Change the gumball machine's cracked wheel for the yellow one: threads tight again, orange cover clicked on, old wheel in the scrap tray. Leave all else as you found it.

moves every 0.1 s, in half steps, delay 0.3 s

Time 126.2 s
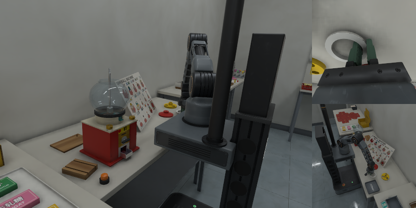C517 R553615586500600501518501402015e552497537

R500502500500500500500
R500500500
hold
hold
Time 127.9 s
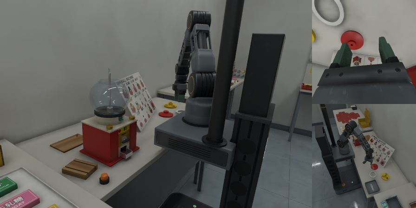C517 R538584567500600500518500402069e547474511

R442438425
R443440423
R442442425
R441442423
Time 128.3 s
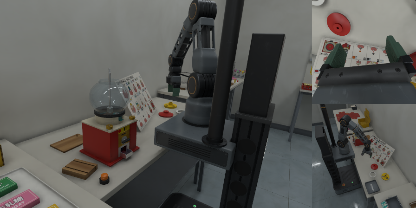C517 R526570551500600501518501402094e546466492

R439442419
R440444420
R439444422
R437446421
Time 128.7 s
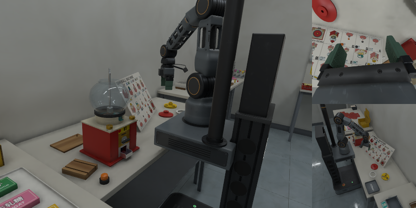C517 R514558534500600501518501402094e550463474

R437448421
R436448420
R436448420
R437450418498500499500
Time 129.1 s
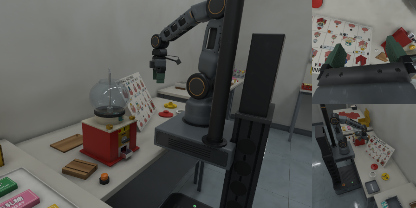C517 R501546517500600501518501402094e559464465

R434450416
R434452416
R434456416
R434456416
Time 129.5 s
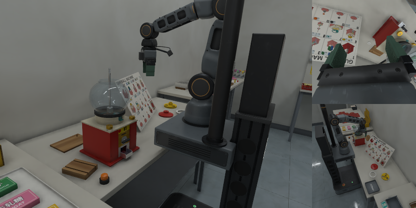C517 R488535500501600500518500402094e563464467

R432458414
R431462413499500502500
R432466412
R432472412
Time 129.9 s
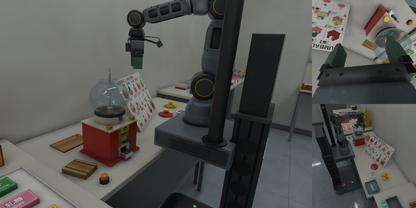C517 R475526482501600500518500402094e558463471

R432484414
R437498421
R457516444
R475526468
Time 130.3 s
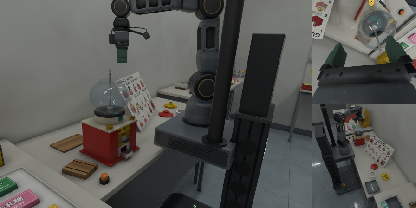C517 R461519464500600500518500402094e547463472

R488520486
R495508496
R500502500
hold
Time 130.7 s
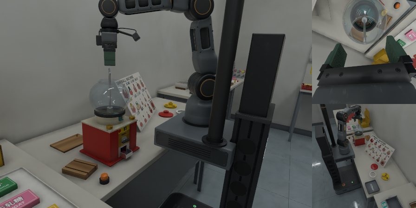C517 R453522454500600500518500402094e536465469

R500502500
R500518500
R500534500
R500546500
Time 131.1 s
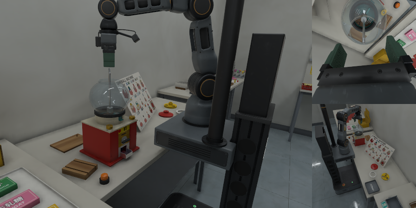C517 R453523454500600499518499402094e536465469

R500548500
R500546500
R500542500
R500534500
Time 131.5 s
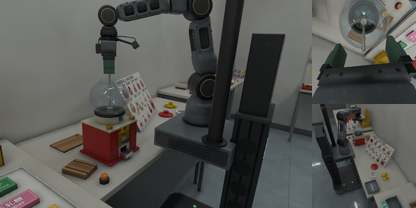C517 R453530454500600499518499402094e535465469

R500524500
R500512500
hold
hold
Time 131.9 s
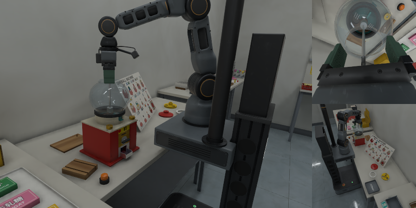C517 R453538453500600499518499402094e533465469

R500500500500500500493
hold
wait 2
R502500501500500500493
hold
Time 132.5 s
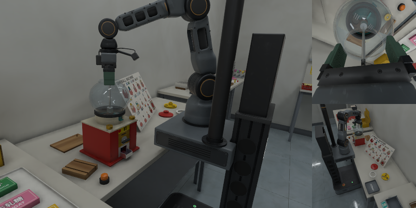C517 R453539453500600499518499402092e533466469

R500496500
R500482500
R500464500
R500440500
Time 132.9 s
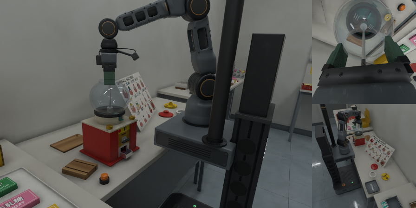C517 R453539454500600500518499402088e533466469

R497420500
R497408500
R499404502
R500400500
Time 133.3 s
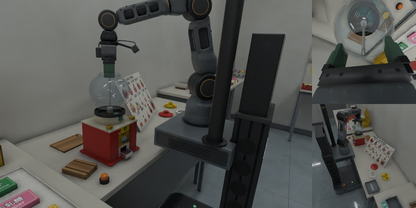C517 R453530453500600500518500402088e534465469

R500402500
R498406499
R497414500
R500432500
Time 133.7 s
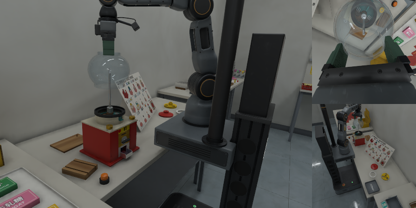C517 R453510454500600500518499402088e536465469

R500454500
R500476500
hold
hold
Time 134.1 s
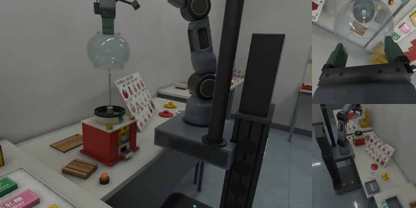C517 R453493454500600500518499402088e533465469

R507482508500502500500
R514468518500504500500
R531478542500508500500
R548500562500514500500
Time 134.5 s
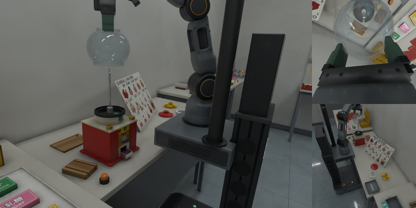C517 R453491454500600500518500402088e533466469

R562522576500518500500
R565538579502518501500
R565550579503518500500
R562554576501518498500
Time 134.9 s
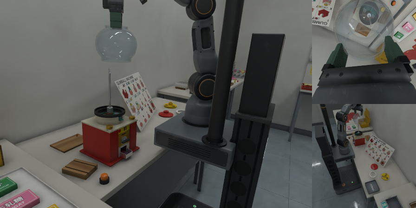C517 R461489463500600499511499401088e539464471

R559560574501518498500
R559564574500518500500
R559566574500520500500
R556566571501520498500
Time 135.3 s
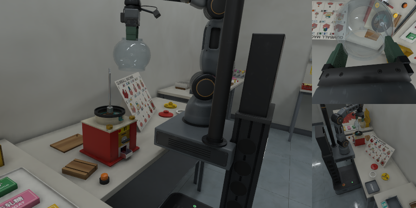C517 R474500480500600500498500400088e555463472

R554570570501518498500
R556572569500518500500
R555572566500518500500
R554574565501518498500
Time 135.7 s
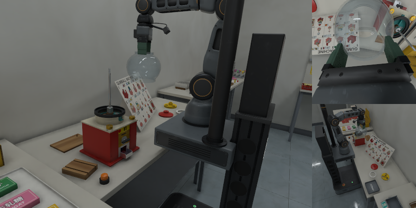C517 R486514495500600500483500401088e565464468

R549576564501518498500
R549578564501520498500
R549582561500520500500
R547584560500518500500
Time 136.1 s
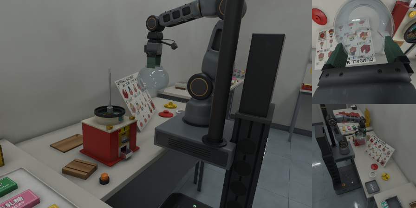C517 R498530509500600500471500404088e567465463

R545588556501518498500
R542590553501518498500
R537594550500518500500
R534596544500518500500
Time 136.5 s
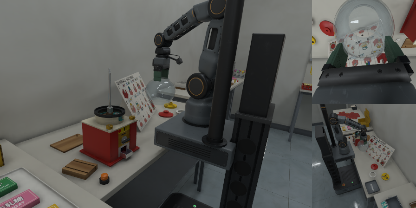C517 R508548522500600499457499410088e560464463

R525596532501514498500
R517594521501508498500
R509574512500504500500
R502554504
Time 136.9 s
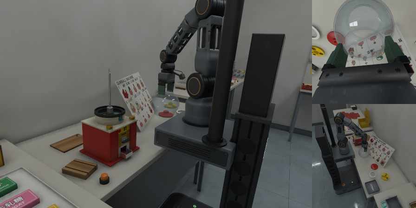C517 R516568532500600500446500416088e550463475

R499536502
R498528499
R500514500
hold
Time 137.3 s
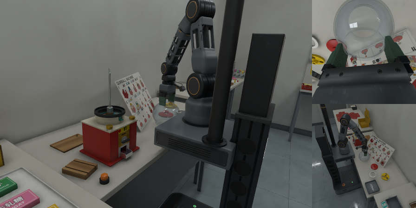C517 R517583534500600500443500418088e543465488

R500500500500500500504
hold
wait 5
R500502500500500500510
hold
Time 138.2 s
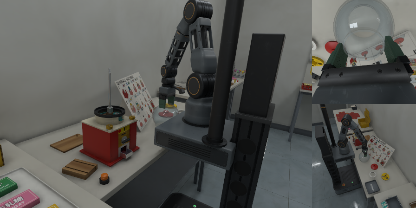C517 R517585534500600500443500418088e541466491

hold
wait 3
R500476500
R496452499500500500493
R484432488505504504500
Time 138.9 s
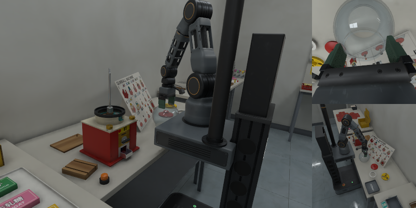C517 R517586534500600500443500418094e541466492

R471422472507508508500
R460420454509512512500
R453422443509514515493
R451426436510516513493
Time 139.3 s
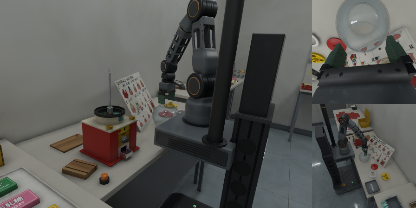C517 R516577533499600501443500418094e545464483

R450428431510516513493
R450432428512514514493
R450434428512514514493
R448436427512516514493
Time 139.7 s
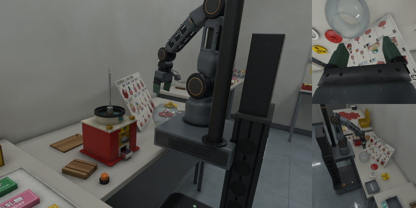C517 R507560521491599509435501424080e558464465

R448438424513516513493
R449440422513514513493
R447440421513514513493
R447444418514514511493
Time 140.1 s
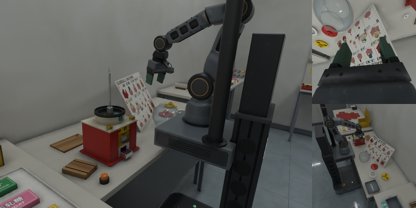C517 R496546506483597519427500432066e575468460

R448448417514514511493
R448450414514516511493
R446454413514516511493
R446460413515514509495
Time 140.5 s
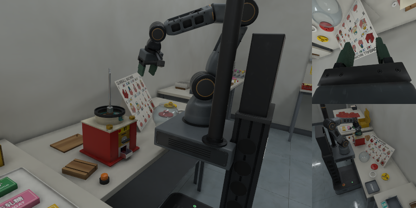C517 R486533489477592531420501440052e579468471

R447464408515514509500
R447470405515514509500
R449480407517514508500
R450496405517514508500
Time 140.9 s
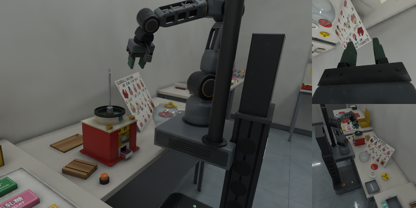C517 R475523471475587544413500450040e566465477

R451514406517514508500
R457542421517514508500
R463568440517514508500
R475592468516514505500
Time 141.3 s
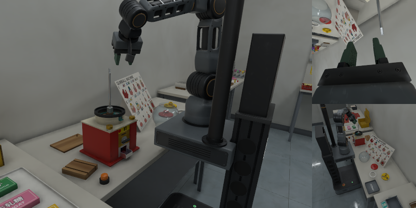C517 R465519451476579556408500460040e546463469

R485604493516514505500
R492606517515514504500
R494598531512512504500
R494580533
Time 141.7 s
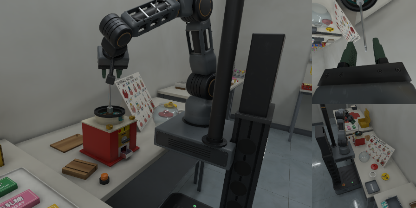C517 R457531438479570568405500470040e530468454

R497560530503502500500
R496540528
R495526526
R496512518
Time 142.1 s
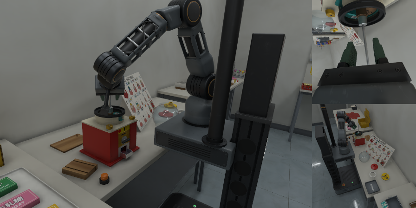C517 R455552443483563576402500478040e520474448

hold
hold
hold
R496510512
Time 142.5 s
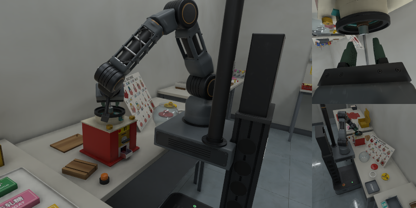C517 R454558448484563576402501478040e517475448

R493522525
R491528534
R493526532
R494520523
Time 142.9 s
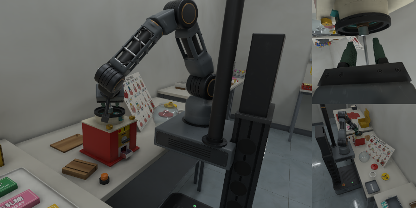C517 R454560450484563576402500478040e517475448

R496514518
R498508509
R499502504
R500500500
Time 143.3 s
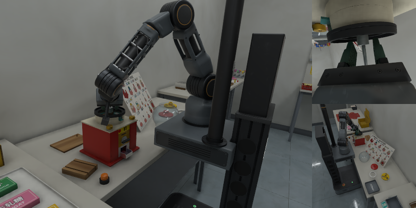C517 R452565455483563576402500478040e514476449

R500500500500500500460
hold
hold
hold
hold
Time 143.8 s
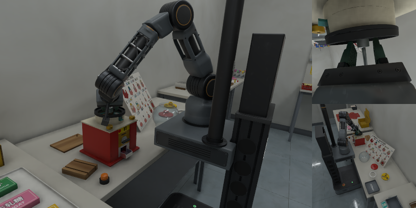C517 R452565456483563576402500478040e514477450

hold
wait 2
R500500500500484500500
R497500500500466500500
R496500499498458499500
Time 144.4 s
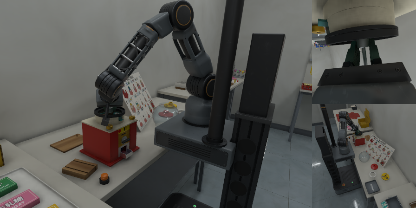C517 R452565456483563576402500478024e514477450

R497500498498458499500
R497500498498460499500
R497500498498460499500
R497500498498460499500
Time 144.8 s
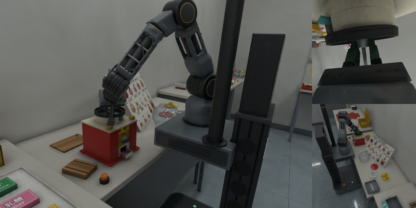C517 R452565456470563572408500461024e517474451

R497500498498460499500
R498502496498462499500
R498502496498462499500
R498502496498460499500
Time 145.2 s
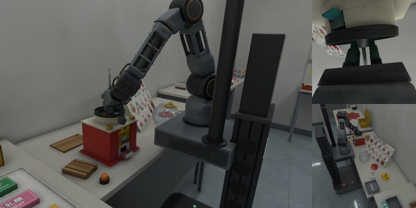C517 R451565456450563559424500436024e523470455

R500502497498464499500
R501502496500478497500
R501502498500492497500
hold
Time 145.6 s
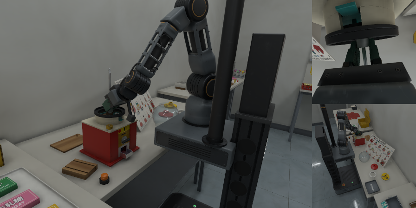C517 R450565455435562543445500416024e528468459

hold
R501502498498500499516
hold
hold
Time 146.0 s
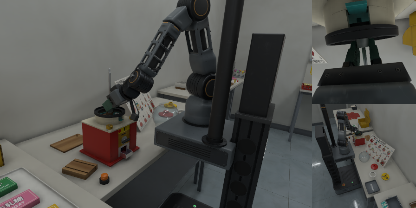C517 R450565455431563536454500411024e530467461

hold
hold
hold
R502496501500502500500
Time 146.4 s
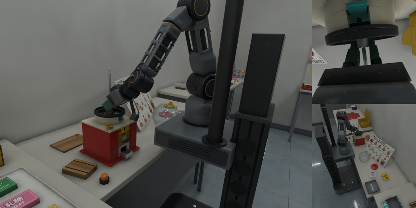C517 R450565455430563535455500411024e530467461

R515486494
R528470487500500500490
R531450486
R524438488
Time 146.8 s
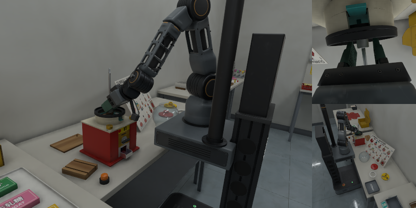C517 R450565455431563535454500411040e531467461

R515442494498502493500
R508454496492502484500
R505464496488500476500
R505468496485500471500
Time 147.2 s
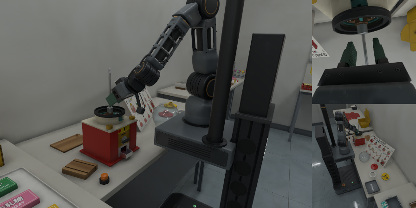C517 R456556452431563535454500411040e541464466

R505470496483500466500
R505468496483500466500
R505468496483500466500
R504470498483500466500
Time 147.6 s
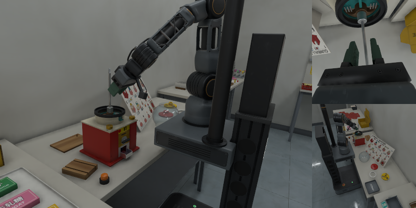C517 R458547451442576530454500411030e548463470

R497472500483500466500
R491474505483500466500
R484480508483500466500
R479486511483500466500
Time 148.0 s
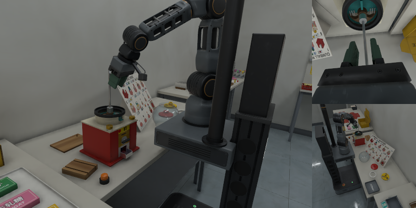C517 R459541451463591519454500411030e550463471

R476494512483500466500
R479496511485500471500
R487498507491500483500
hold
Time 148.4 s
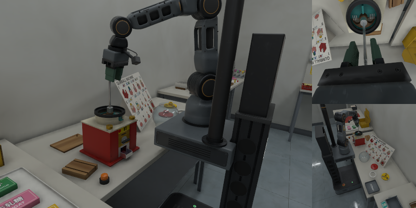C517 R456536452486599507454500411030e542464469

hold
R500500500500500500470
hold
R500500500
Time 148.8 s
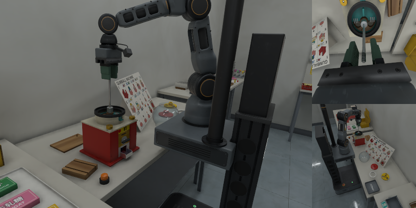C517 R453535454500600500454500411030e534465469

hold
hold
hold
hold
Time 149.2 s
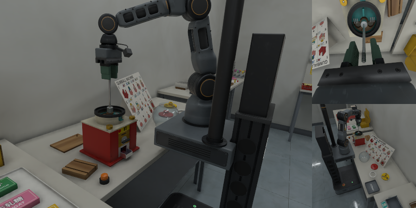C517 R453535454500600499454500411027e533465469

hold
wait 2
R500500500500456500500
R500500500500412500500
R500500500500392500500
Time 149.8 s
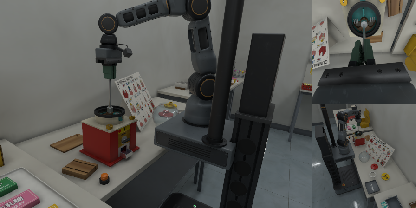C517 R453535454500600500454500411008e534465469

R500500500500392500500
R500500500500390500500
R500500500498392499500
R501500498498390499500
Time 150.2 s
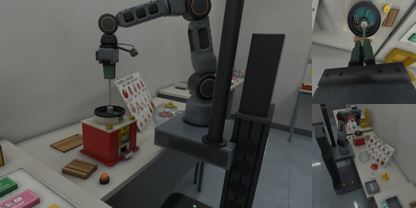C517 R453535454500600500503500400008e534465469

R501500498498392499500
R501500498498390499500
R501500498498392499500
R501500498498392499500
